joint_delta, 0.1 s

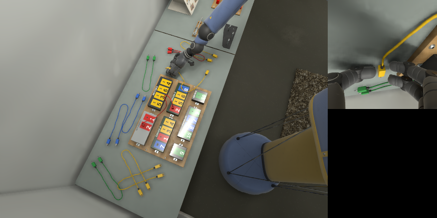R joints 71 69 -119 98 -7 -22 28, 748 -532 861, 60 8 -80, 17 96 22, 24, tips 0 -24 158, 15 22 161, -15 22 160. Torso joints 939. Base. Camera 703 134 2005, 6 -32 -95, -100 -4 -5

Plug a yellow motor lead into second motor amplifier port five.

R499499500499504499499495t500505500i500495500m500495500 B500500500
